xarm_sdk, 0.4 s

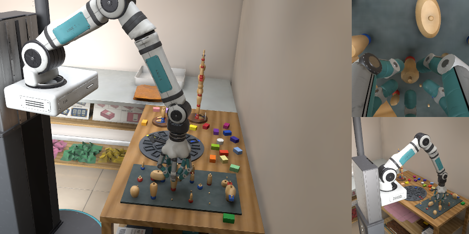R 578 -16 82, 0 0 -100, 90 44 0, 38, tips 0 -27 147, 26 -9 147, 16 22 147, -16 22 146, -25 -8 146. Base. Camera 809 -1038 790, -21 89 -41, 96 26 6
arm.set_servo_cartesian([578.1, -15.8, 82.3, -179.8, 0.0, 116.4])
arm.set_gripper_position(204)
arm.move_thumb(0.0, -27.4, 146.9)
arm.move_index(25.8, -8.6, 146.7)
arm.move_middle(15.6, 21.9, 146.7)
arm.move_ring(-15.6, 21.5, 146.5)
arm.move_little(-25.4, -8.2, 146.4)
base.move(0.0, 0.0, 0.0)

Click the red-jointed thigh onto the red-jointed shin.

arm.set_servo_cartesian([578.3, -15.5, 63.4, -179.9, 0.0, 116.4])
arm.move_thumb(0.0, -27.2, 146.9)
arm.move_index(26.6, -8.9, 146.2)
arm.move_middle(16.1, 22.3, 146.5)
arm.move_ring(-15.4, 21.4, 146.5)
arm.move_little(-25.3, -8.5, 146.5)
base.move(-0.1, -0.1, 0.0)
